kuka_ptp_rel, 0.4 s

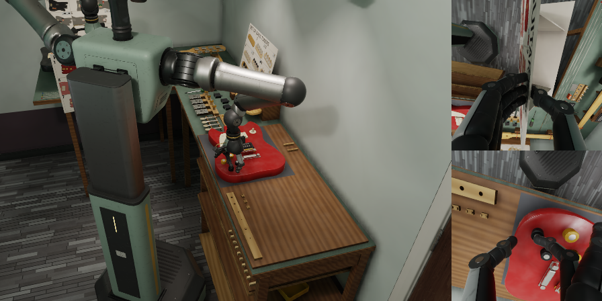R joints 55 87 -101 139 -62 -36 79, 202 -366 87, -4 -7 -100, 57 82 -7, 27, tips 0 -25 145, 23 102 129, 0 19 144, -23 102 130. L joints 158 62 -147 118 -84 22 -3, 434 414 400, 6 5 -100, 72 69 7, 0, tips 0 9 144, 23 -6 146, 0 -6 146, -23 -6 146. Torso joints 865. Base. Camera -1059 -747 1122, 77 26 -59, 33 -94 2

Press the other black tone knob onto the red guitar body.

R: PTP_REL {A1 0.63, A2 0.60, A3 0.95, A4 1.44, A5 -2.04, A6 0.59, A7 1.59}
R: GRIP(39.5)
R: SET_middle({middle_x 0.0, middle_y 2.2, middle_z 0.4})
L: PTP_REL {A1 0.02, A2 0.13, A3 -0.10, A4 -0.09, A5 -0.02, A6 -0.08, A7 -0.19}
